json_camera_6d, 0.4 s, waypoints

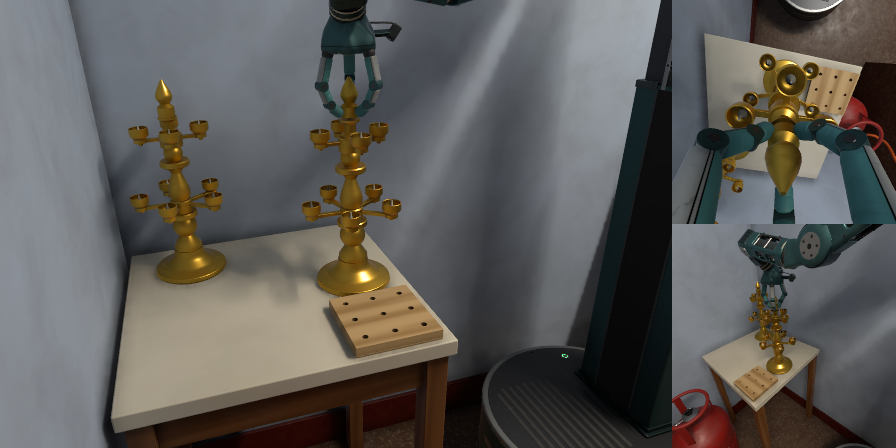R 24 -204 917, 3 91 41, -4 41 -91, 25, tips 0 -21 152, 18 10 151, -19 11 152. Base. Camera 1252, -3 -91 -41
{"arm": {"position": [0.024, -0.204, 0.917], "rotation": [0.999, -0.010, -0.050, -0.041, 0.408, -0.912], "gripper": 0.025, "thumb": [0.000, -0.021, 0.152], "index": [0.018, 0.010, 0.151], "middle": [-0.019, 0.011, 0.152]}, "base": [0.000, 0.000, 0.000]}

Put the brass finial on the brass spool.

{"arm": {"position": [0.025, -0.204, 0.917], "rotation": [0.981, -0.110, 0.160, 0.191, 0.394, -0.899], "gripper": 0.029, "thumb": [0.000, -0.023, 0.152], "index": [0.020, 0.012, 0.152], "middle": [-0.020, 0.012, 0.152]}, "base": [0.000, 0.000, 0.000]}
